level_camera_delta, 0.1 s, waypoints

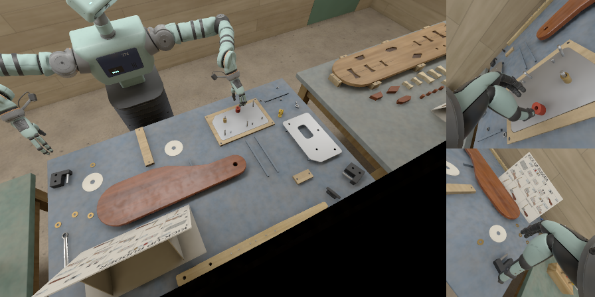R -696 652 434, 0 100 0, 59 0 -81, 81, tips 13 -10 103, 18 89 104, 3 90 105. L 53 757 728, 0 100 -1, -63 1 77, 36, tips 13 -15 105, 20 -63 105, 5 -64 105. Base. Camera 845, -2 85 52, 100 3 0

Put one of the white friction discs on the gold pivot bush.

R501500500t500500500i500500500m500500500 L500498500501500501501t500500500i500500500m500499500 B500500500
